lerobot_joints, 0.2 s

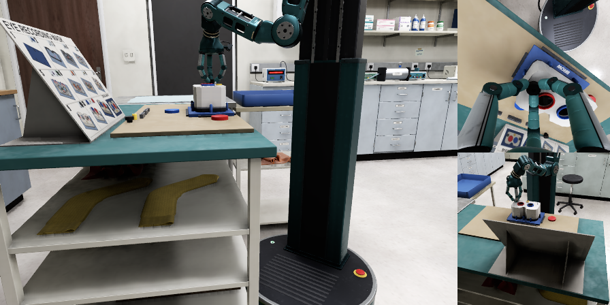R joints 71 6 110 -34 -94 -128, 137 -356 987, 1 0 -100, 67 74 1, 19, tips 0 -18 151, 15 9 151, -15 9 151. Torso joints 835. Base. Camera 1046 402 1014, -77 -58 -26, -60 80 -1
{"j1.pos": 71.3, "j2.pos": 6.0, "j3.pos": 110.4, "j4.pos": -33.7, "j5.pos": -93.5, "j6.pos": -128.4, "grip.pos": 13, "thumb_x.pos": 0.0, "thumb_y.pos": -18.4, "thumb_z.pos": 151.0, "index_x.pos": 15.3, "index_y.pos": 8.8, "index_z.pos": 150.9, "middle_x.pos": -14.9, "middle_y.pos": 8.6, "middle_z.pos": 151.2, "t1.pos": 834.8, "forward.pos": 0.0, "left.pos": 0.0, "turn_left.pos": 0.0}

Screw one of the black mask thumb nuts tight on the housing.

{"j1.pos": 69.9, "j2.pos": 11.6, "j3.pos": 103.1, "j4.pos": -42.4, "j5.pos": -109.5, "j6.pos": -105.0, "grip.pos": 3, "thumb_x.pos": 0.0, "thumb_y.pos": -9.9, "thumb_z.pos": 147.5, "index_x.pos": 4.2, "index_y.pos": 2.9, "index_z.pos": 145.5, "middle_x.pos": -2.5, "middle_y.pos": 1.2, "middle_z.pos": 144.8, "t1.pos": 834.8, "forward.pos": 0.0, "left.pos": 0.0, "turn_left.pos": 0.0}
